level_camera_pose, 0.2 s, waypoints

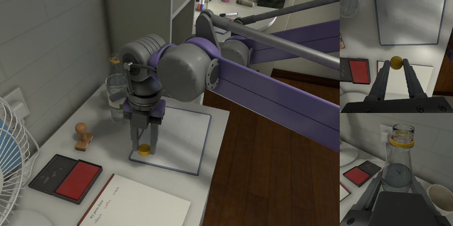R -139 415 592, -90 41 -17, -19 0 98, 58. L -48 468 434, -4 100 1, 98 4 -20, 31. Camera 564, 2 64 77, 100 -3 0
R465604398410541483481500598058 L488617359496600501598504480031

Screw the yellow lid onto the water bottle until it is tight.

R473603390410541483481500598053 L491605354497600500600503491026
